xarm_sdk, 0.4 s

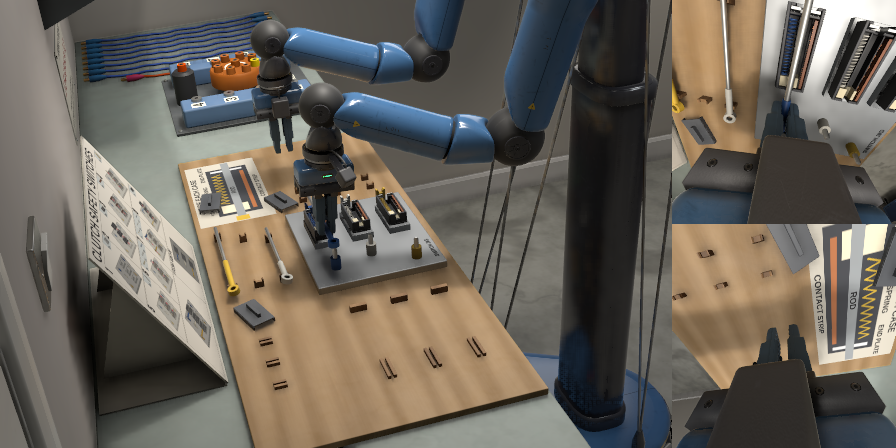R 478 -239 94, 0 0 -100, 100 -4 0, 14. L 475 91 82, 6 0 -100, -100 0 -6, 8. Base. Camera 754 1454 890, -19 -84 -50, -96 26 -8
right.set_servo_cartesian([477.5, -239.1, 94.1, -180.0, -0.1, 87.7])
right.set_gripper_position(125)
left.set_servo_cartesian([474.5, 90.9, 82.2, -176.3, 0.1, -89.9])
left.set_gripper_position(75)
base.move(0.0, 0.0, 0.0)

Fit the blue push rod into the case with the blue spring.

right.set_servo_cartesian([477.8, -239.1, 93.9, -180.0, -0.1, 87.7])
left.set_servo_cartesian([474.5, 90.9, 80.0, -176.1, -0.1, -89.8])
left.set_gripper_position(0)
base.move(0.2, 0.1, 0.0)
